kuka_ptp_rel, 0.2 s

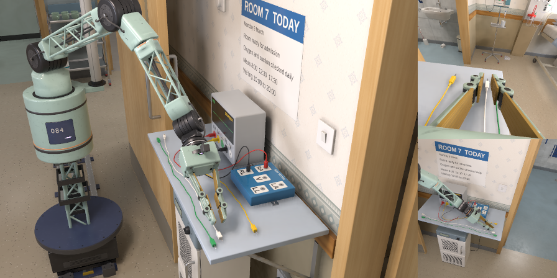R joints -29 62 80 -122 29 -37, 1118 443 63, 85 0 -53, -1 -100 -1, 21. Torso joints 214. Camera 2124 82 883, -84 28 -46, 33 94 -2

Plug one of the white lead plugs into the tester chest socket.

PTP_REL {A1 0.52, A2 0.85, A3 -0.06, A4 -4.49, A5 0.97, A6 2.94}
